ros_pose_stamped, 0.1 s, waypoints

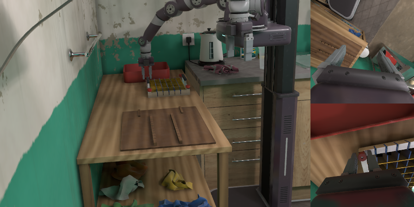R 502 -462 51, 0 0 -100, -100 1 0, 32. L 186 433 318, -1 0 -100, -35 94 0, 94. Base. Camera 567 1740 571, -5 -95 -30, -100 7 -6
right_pose: {position: {x: 0.5021, y: -0.4617, z: 0.0514}, orientation: {x: -0.703, y: 0.712, z: 0.001, w: 0.000}}
right_gripper: {position: 0.0322}
left_pose: {position: {x: 0.1864, y: 0.4327, z: 0.3177}, orientation: {x: 0.178, y: -0.984, z: 0.001, w: 0.003}}
left_gripper: {position: 0.0940}
base: {forward: 0.0000, left: 0.0000, turn_left: 0.000}

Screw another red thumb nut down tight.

right_pose: {position: {x: 0.5023, y: -0.4620, z: 0.0512}, orientation: {x: -0.795, y: 0.607, z: 0.001, w: 0.000}}
left_pose: {position: {x: 0.1865, y: 0.4331, z: 0.3175}, orientation: {x: 0.178, y: -0.984, z: 0.001, w: 0.003}}
base: {forward: 0.0000, left: -0.0002, turn_left: 0.000}
